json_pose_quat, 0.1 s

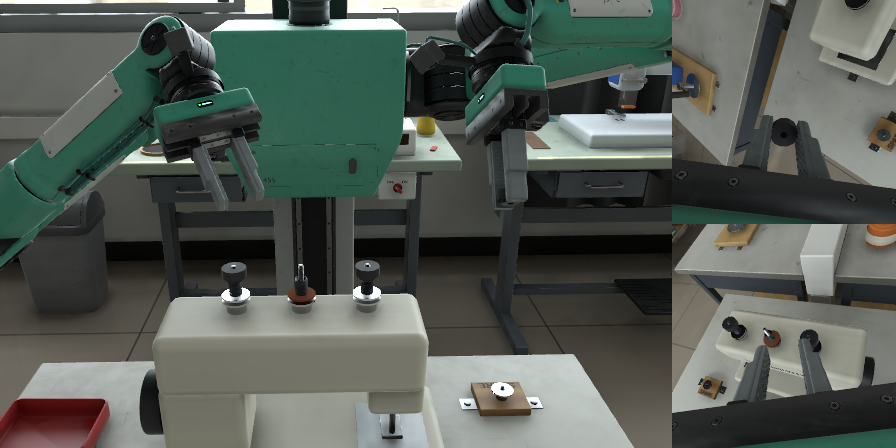R 557 -74 346, 69 39 -61, 41 -90 -12, 30. L 589 213 351, 59 -2 -81, -80 -12 -58, 23. Base. Camera 1195 15 576, -92 2 -39, 3 100 0
{"right": {"position": [0.557, -0.074, 0.346], "rotation": [0.145, -0.882, -0.166, -0.417], "gripper": 0.030}, "left": {"position": [0.589, 0.213, 0.351], "rotation": [0.200, -0.711, 0.631, -0.238], "gripper": 0.023}, "base": [0.000, 0.000, 0.000]}

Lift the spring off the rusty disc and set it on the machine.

{"right": {"position": [0.572, -0.035, 0.328], "rotation": [0.100, -0.900, -0.164, -0.392]}, "left": {"position": [0.587, 0.239, 0.353], "rotation": [0.226, -0.704, 0.620, -0.264], "gripper": 0.012}}
